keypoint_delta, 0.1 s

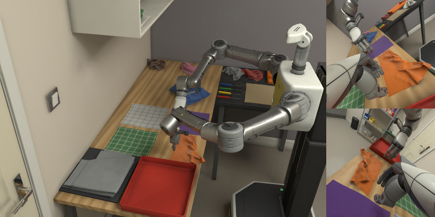R 108 1103 1636, 0 100 0, -29 0 -96, 30, tips 15 28 134, 24 74 135, 7 74 135, -11 74 131. L 67 1102 1404, 0 100 0, -19 0 -98, 38, tips 14 -23 134, 25 -78 136, 7 -78 135, -11 -78 131. Base. Camera 1195, 0 53 85, 100 0 0

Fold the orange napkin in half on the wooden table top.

R500504496499501496502501505t500503500i500498500m500500500r500500500 L498504502501501507499501494t500496500i500503500m500501500r500505500 B500500500
